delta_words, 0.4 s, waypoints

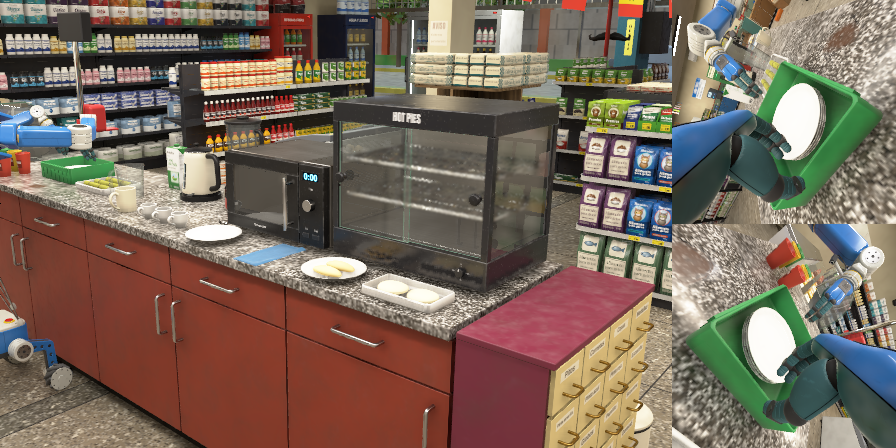R -1187 583 3300, 23 94 26, -74 0 67, 38, tips 15 20 124, 21 73 125, 4 74 125. L -1405 584 3497, 23 94 25, -74 0 67, 38, tips 15 -20 124, 21 -73 126, 4 -73 125. Base. Camera 700, 0 27 96, 100 0 0

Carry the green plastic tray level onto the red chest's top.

R left 1 down 15 close 14t501513498i500493499m500496499 L left 1 down 14 near 1 ccw 1 tipleft 1 close 14t501488498i500509498m500503499
